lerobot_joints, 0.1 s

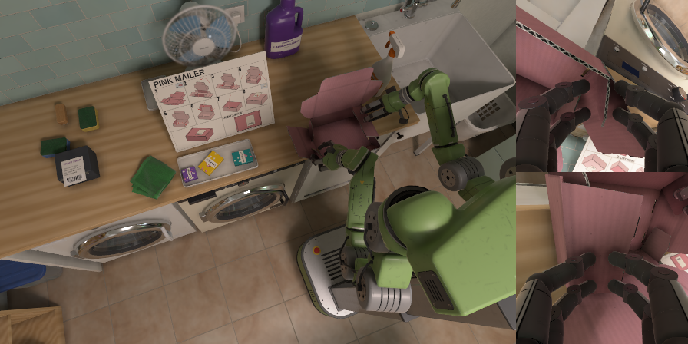R joints 2 -24 78 61 76 -126 -40, 513 -84 1007, 21 51 -83, -10 86 50, 13, tips 18 -14 146, 18 15 147, -18 14 147, -18 -15 147. L joints -23 -50 63 101 13 -104 -5, 435 139 959, 54 13 -83, -50 85 -18, 26, tips 18 21 147, 18 -21 146, -18 -21 146, -18 21 147. Torso joints 755. Base. Camera 64 549 2021, 34 -14 -93, -34 -94 2
{"right_j1.pos": 2.3, "right_j2.pos": -23.5, "right_j3.pos": 77.7, "right_j4.pos": 61.3, "right_j5.pos": 76.4, "right_j6.pos": -125.8, "right_j7.pos": -40.1, "right_grip.pos": 10, "right_thumb_x.pos": 18.5, "right_thumb_y.pos": -13.9, "right_thumb_z.pos": 146.4, "right_index_x.pos": 18.4, "right_index_y.pos": 15.0, "right_index_z.pos": 146.6, "right_middle_x.pos": -18.4, "right_middle_y.pos": 14.4, "right_middle_z.pos": 146.5, "right_ring_x.pos": -18.4, "right_ring_y.pos": -14.7, "right_ring_z.pos": 146.7, "left_j1.pos": -22.9, "left_j2.pos": -49.9, "left_j3.pos": 62.8, "left_j4.pos": 100.9, "left_j5.pos": 12.9, "left_j6.pos": -103.8, "left_j7.pos": -4.7, "left_grip.pos": 21, "left_thumb_x.pos": 18.5, "left_thumb_y.pos": 20.9, "left_thumb_z.pos": 146.8, "left_index_x.pos": 18.4, "left_index_y.pos": -21.2, "left_index_z.pos": 146.4, "left_middle_x.pos": -18.4, "left_middle_y.pos": -20.8, "left_middle_z.pos": 146.1, "left_ring_x.pos": -18.4, "left_ring_y.pos": 21.1, "left_ring_z.pos": 146.7, "t1.pos": 755.4, "forward.pos": 0.0, "left.pos": 0.0, "turn_left.pos": 0.0}

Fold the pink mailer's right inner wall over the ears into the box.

{"right_j1.pos": 2.4, "right_j2.pos": -23.6, "right_j3.pos": 76.8, "right_j4.pos": 61.5, "right_j5.pos": 76.0, "right_j6.pos": -125.1, "right_j7.pos": -40.9, "right_grip.pos": 19, "right_thumb_x.pos": 18.6, "right_thumb_y.pos": -24.1, "right_thumb_z.pos": 149.7, "right_index_x.pos": 18.4, "right_index_y.pos": 15.0, "right_index_z.pos": 146.5, "right_middle_x.pos": -18.4, "right_middle_y.pos": 14.8, "right_middle_z.pos": 147.0, "right_ring_x.pos": -18.4, "right_ring_y.pos": -14.4, "right_ring_z.pos": 146.6, "left_j1.pos": -22.9, "left_j2.pos": -49.8, "left_j3.pos": 62.8, "left_j4.pos": 100.8, "left_j5.pos": 13.0, "left_j6.pos": -103.7, "left_j7.pos": -4.8, "left_grip.pos": 14, "left_thumb_x.pos": 18.5, "left_thumb_y.pos": 14.9, "left_thumb_z.pos": 146.8, "left_index_x.pos": 18.4, "left_index_y.pos": -16.2, "left_index_z.pos": 146.4, "left_middle_x.pos": -18.4, "left_middle_y.pos": -16.8, "left_middle_z.pos": 147.1, "left_ring_x.pos": -18.4, "left_ring_y.pos": 16.1, "left_ring_z.pos": 146.7, "t1.pos": 755.0, "forward.pos": 0.0, "left.pos": 0.0, "turn_left.pos": 0.0}
